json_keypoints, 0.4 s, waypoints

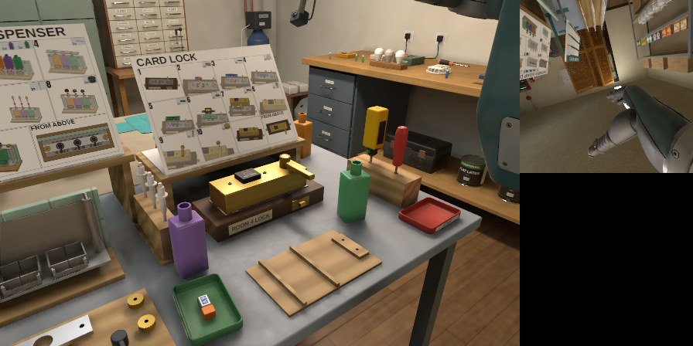R 492 233 1375, 60 64 47, -54 76 -35, 96, tips 15 -12 123, 21 106 124, 4 106 125, -13 107 122, -28 104 102. Camera -84 472 1288, 78 -44 -44, -50 -87 -1
{"arm": {"points": [419.8, 155.4, 1318.4, 523.7, 188.4, 1395.1, 460.5, 277.0, 1354.9], "thumb": [15.0, -12.1, 123.1], "index": [21.1, 105.7, 124.2], "middle": [4.0, 106.4, 125.3], "ring": [-12.5, 106.8, 121.6], "little": [-28.2, 104.4, 102.2]}}

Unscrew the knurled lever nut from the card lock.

{"arm": {"points": [455.5, 130.9, 1383.4, 583.2, 125.0, 1345.6, 554.1, 216.1, 1411.2], "thumb": [14.9, -12.0, 123.1], "index": [21.1, 105.6, 124.3], "middle": [3.9, 106.3, 125.3], "ring": [-12.6, 106.7, 121.6], "little": [-28.2, 104.3, 102.2]}}
